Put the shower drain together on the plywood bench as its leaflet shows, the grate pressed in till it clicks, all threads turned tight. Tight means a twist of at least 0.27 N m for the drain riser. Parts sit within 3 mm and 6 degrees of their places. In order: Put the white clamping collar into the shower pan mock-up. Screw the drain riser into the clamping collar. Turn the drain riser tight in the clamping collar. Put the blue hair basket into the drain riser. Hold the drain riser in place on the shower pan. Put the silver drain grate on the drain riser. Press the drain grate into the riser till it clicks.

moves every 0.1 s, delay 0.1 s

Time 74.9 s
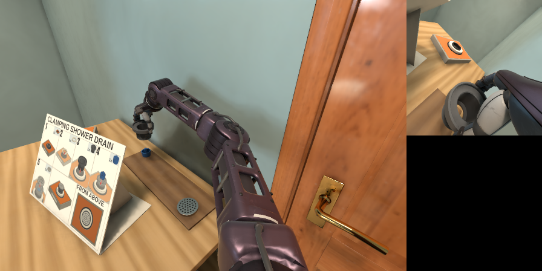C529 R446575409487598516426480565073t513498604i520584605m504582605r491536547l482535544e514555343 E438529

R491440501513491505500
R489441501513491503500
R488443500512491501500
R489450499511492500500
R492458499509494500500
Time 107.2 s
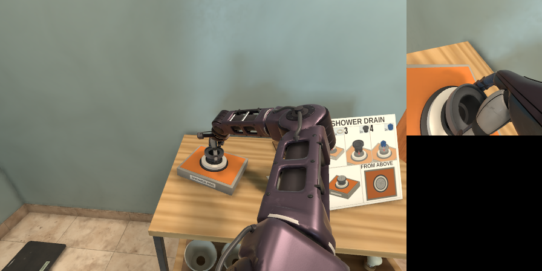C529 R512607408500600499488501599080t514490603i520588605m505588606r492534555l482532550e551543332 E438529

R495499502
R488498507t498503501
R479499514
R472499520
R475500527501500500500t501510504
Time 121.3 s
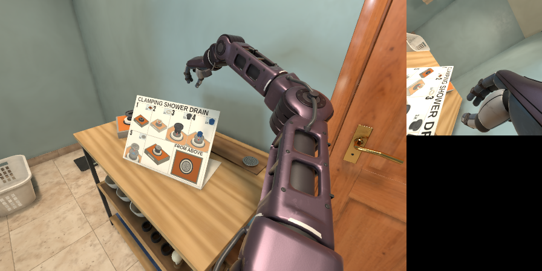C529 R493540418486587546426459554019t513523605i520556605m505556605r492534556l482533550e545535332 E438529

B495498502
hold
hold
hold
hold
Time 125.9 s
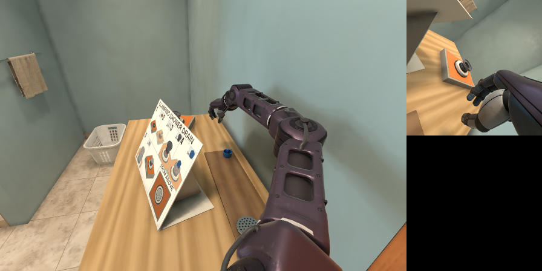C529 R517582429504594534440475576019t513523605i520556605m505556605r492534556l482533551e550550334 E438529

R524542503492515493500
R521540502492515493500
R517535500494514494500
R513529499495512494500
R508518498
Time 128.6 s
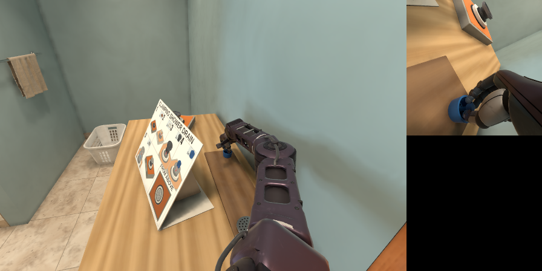C529 R529619430524596517462493592008t513529605i520549606m505550605r492534556l482533551e542566337 E438529

Rt500504499i499498499m500499499l501500499
R500499498t501510497i499496498m500497498r500500498l501500498
Rt502515494i498494497m500494497
Rt502515494i498493497m499493497r500500497l500500498
Rt502515494i498491497m499491496l500500498
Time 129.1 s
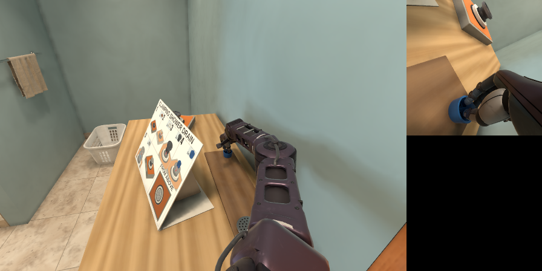C529 R529619430524596517462493592004t513531605i520547606m505549605r492534554l482533549e542566337 E438529

R500498498r500500498
R500496498r500500498l501500498
R499491498r500500498
R499487498
R499483498i498493497r500500498l500500498
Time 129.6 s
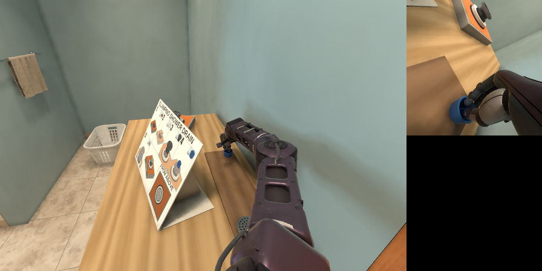C529 R530618430524596517462493592002t513532604i520546606m505548605r492533551l483533546e543565337 E438529

R499482498
R500487498
R500494498r499501498l500501499
hold
hold
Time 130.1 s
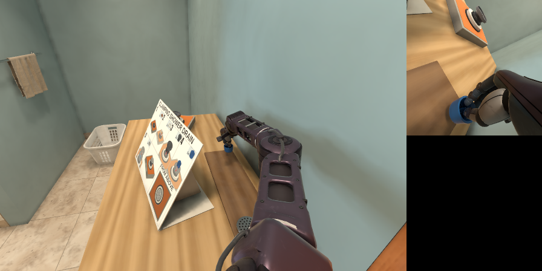C529 R530611430524596517462493592002t513532604i520546605m505548605r492534548l482534544e544562337 E438529

hold
Rt501514494r500501499l500501499
hold
R498499498
hold
hold
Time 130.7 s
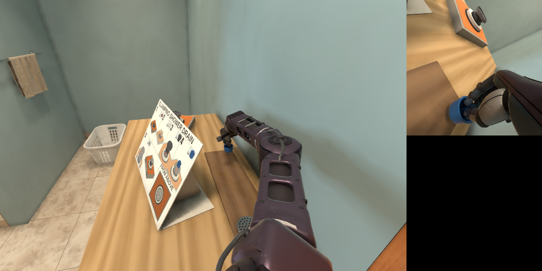C529 R529611430524596517462493592002t513532604i520546605m505548605r492535547l482535543e544562337 E438529

Rt501514495r500501500
hold
hold
R498485496500499501500
R495470493499498501500
R490456488499496502500
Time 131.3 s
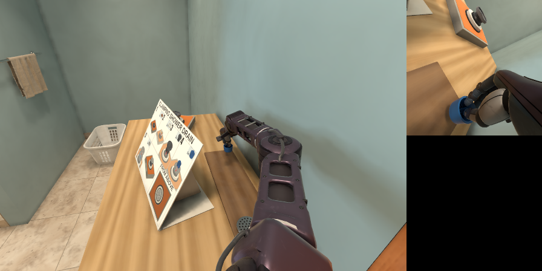C529 R529610430523596517462493592002t512532604i520546605m505548605r492536547l482535543e544561337 E438529

R485451484498494502500
R481448480498492503500
R478449479498490504500
R476451478498489504500
R474453476499488504500
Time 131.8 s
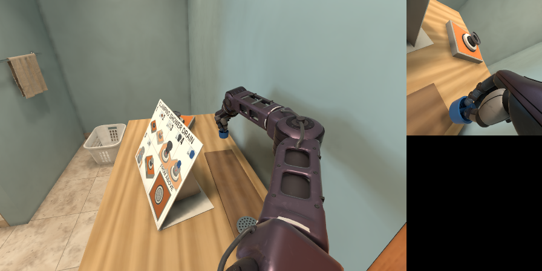C529 R521587423517597517452494588002t513532604i520546605m505548605r492536547l482535543e550549334 E438529

R472454475499488504500
R470455474500487505500
R469458474501486505500
R468459473502485504500
R466461473502485504500e497488498
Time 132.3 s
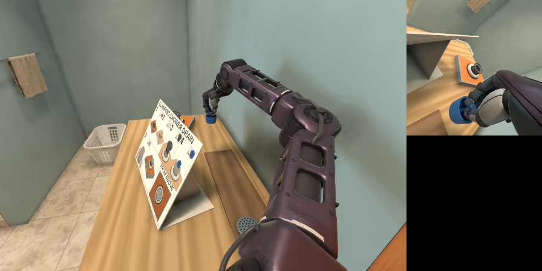C529 R507564412507598519435490575002t513532604i520546605m505548605r492536547l482535543e552542331 E438529

R464464472503485504500
R461466471504485505500
R460468471506485505500t500514495
R459471471507485505500
R457474471508485505500
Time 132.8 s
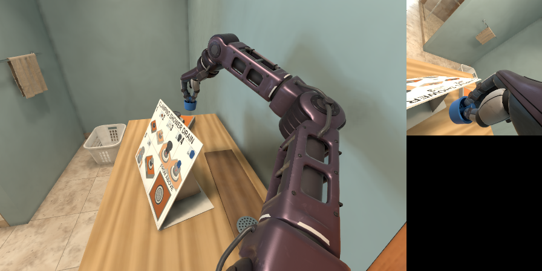C529 R489547398495597526419481556002t512532604i520546605m505548605r492536547l482535543e550536330 E438529

R455478470509486505500
R453482471510488506500
R451485471510491508500
R451487472510494510500
R451487473509496512500
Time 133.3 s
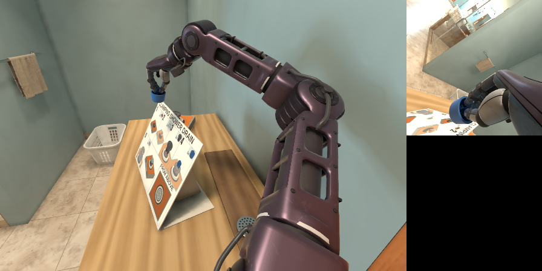C529 R466536385480590538412467533002t512532604i520546605m505548605r492536547l482535543e547530330 E438529

R454484474507497512500
R462482478505497510500
R471481482504497507500
R484487489503498504500
R493495495
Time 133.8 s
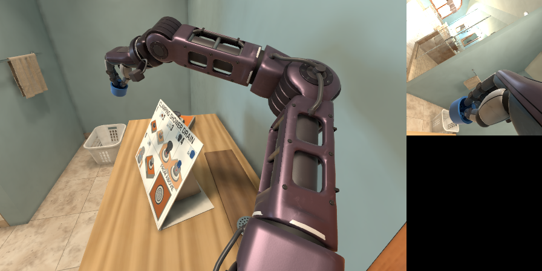C529 R446528374464581546417450524002t512532604i520546605m505548605r492536547l482535543e542522328 E438529

hold
hold
hold
hold
E502501
E519502
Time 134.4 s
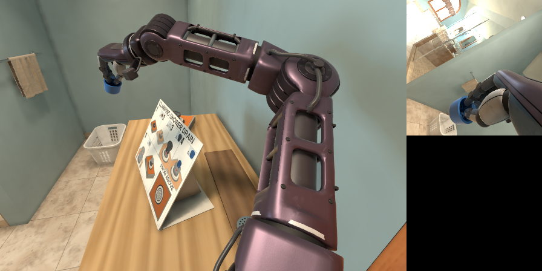C529 R444526373463580547417448522002t512532604i520546605m505548605r492536547l482535543e541521327 E438529

E546505
E572508
E581509
E565507
hold
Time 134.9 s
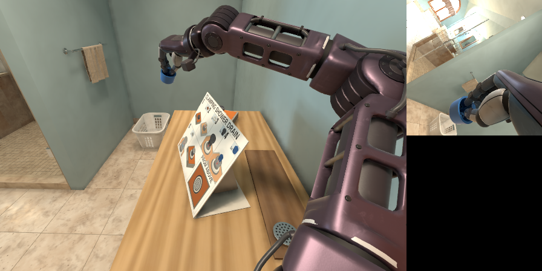C531 R485526383477580555426448544002t512532604i520546605m505548605r492536547l482535543e566520313 E453531

hold
hold
hold
hold
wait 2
B501501499
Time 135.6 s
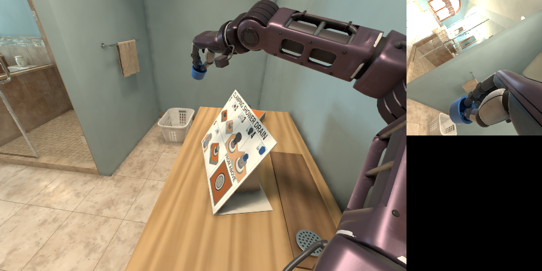C532 R499526384482580557431448550002t512532604i520546605m505548605r492536547l482535543e574520307 E459531

B504506495
B509512490
B514520484
B519526479
B524532473
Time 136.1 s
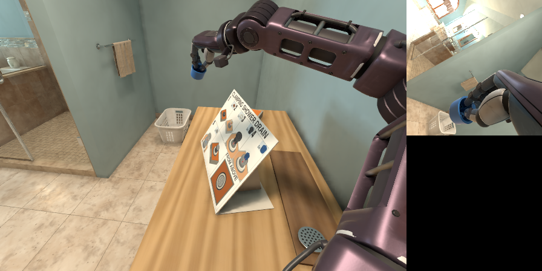C532 R499525384482580557431448550002t512532604i520546605m505548605r492536547l482535543e574520307 E459531

B528537469
B533543464
B536547461
B539551458
B541554455
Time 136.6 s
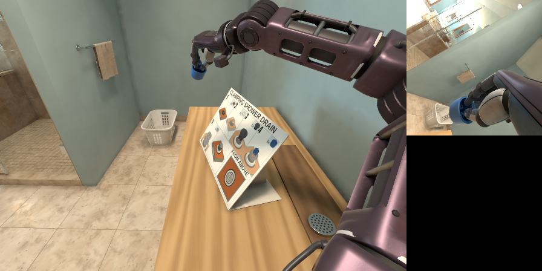C532 R499525384482580557431448550002t512532604i520546605m505548605r492536547l482535543e575520308 E459531

B544556452
Ri499494498m500491495 B545557451
B547560450
B546559450
B546559450
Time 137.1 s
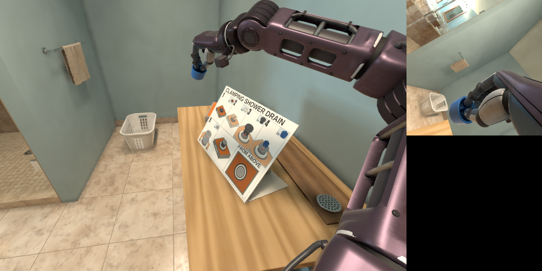C532 R499525384482580557431448550002t512531604i521545605m505548605r492536547l482535543e576520308 E459531

B545558451
B543557453
B542555454
B540551456
B537548460
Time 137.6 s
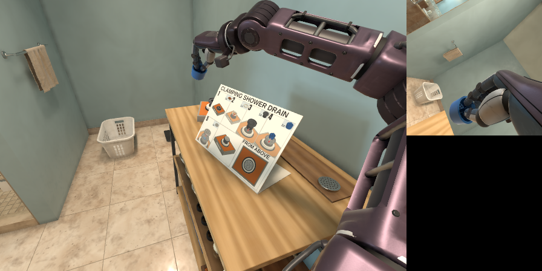C531 R500525384482580557431448550002t512531604i521545605m505548605r492536547l482535543e576520309 E459531

B532543464
B528538468
B524532473
B520527478
B515521483
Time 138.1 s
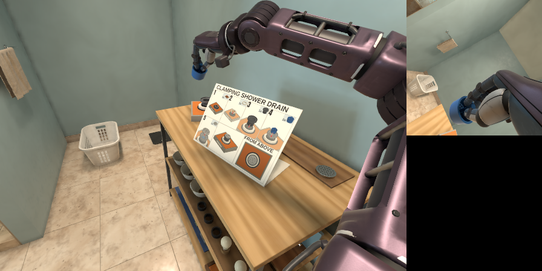C532 R500526384482580557431448550002t512531604i521545605m505548605r492536547l482535543e575520308 E459531

B511514488
B506507494
hold
hold
hold
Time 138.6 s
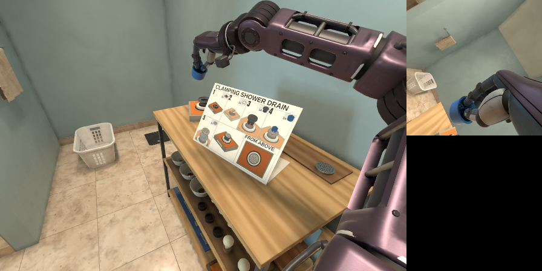C532 R500526384482580557431448551002t512531604i521545605m505548605r492536547l482535543e574520307 E459531

hold
hold
hold
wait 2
B504501497
B510502493
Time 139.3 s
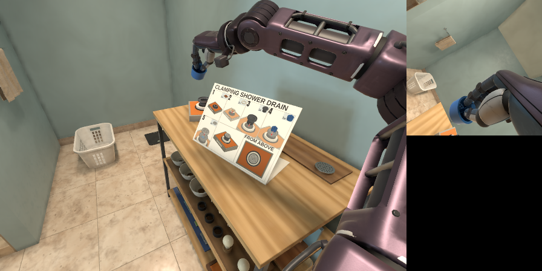C532 R499526384482580557431448550002t512531604i521545605m505548605r492536547l482535543e574520307 E459531

B518503489
B525503485
B533504480
B540505475
B545506471
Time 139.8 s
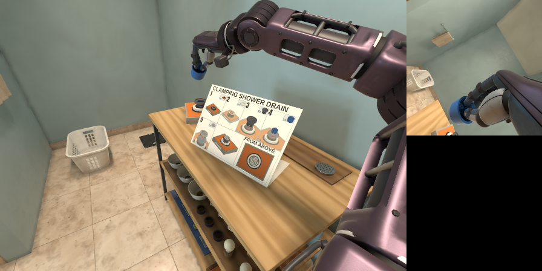C531 R499525384482580558431448550002t512531604i521545605m505548605r492536547l482535543e573520307 E459531

Rt502514495 B550507468
B556508465
B562508461
B566508458
B568508457
